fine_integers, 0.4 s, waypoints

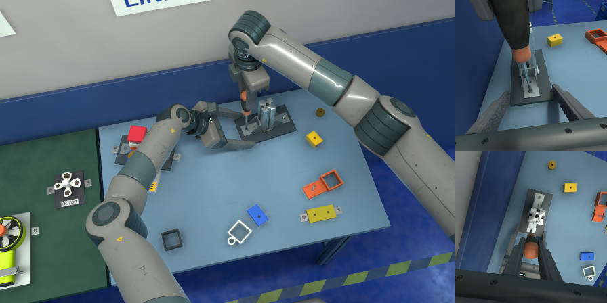R 737 57 180, 0 0 -100, -98 -20 0, 27. L 735 67 19, 8 -74 -67, -99 -11 0, 94. Base. Camera 154 213 1123, 43 -7 -90, -22 -98 -3
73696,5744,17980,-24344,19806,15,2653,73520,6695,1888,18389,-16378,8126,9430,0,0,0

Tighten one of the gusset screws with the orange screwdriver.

73658,5718,17569,-22498,21893,9,1657,73518,6727,2044,18364,-16322,8214,8787,4,-10,-3
